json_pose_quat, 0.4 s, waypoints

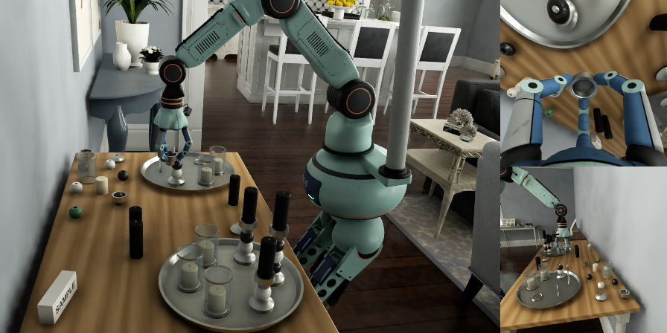R 523 3 150, 0 0 -100, -38 92 0, 37, tips 0 -27 146, 24 13 146, -23 13 146. Base. Camera 602 1236 650, -24 -89 -39, -97 22 9
{"arm": {"position": [0.523, 0.003, 0.150], "rotation": [0.001, -0.195, 0.981, 0.001], "gripper": 0.037, "thumb": [0.000, -0.027, 0.146], "index": [0.024, 0.013, 0.146], "middle": [-0.023, 0.013, 0.146]}, "base": [0.000, 0.000, 0.000]}

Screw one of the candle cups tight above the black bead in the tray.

{"arm": {"position": [0.504, -0.073, 0.158], "rotation": [-0.002, -0.291, 0.957, -0.002], "gripper": 0.023, "thumb": [0.000, -0.013, 0.140], "index": [0.005, 0.004, 0.138], "middle": [-0.004, 0.002, 0.137]}}
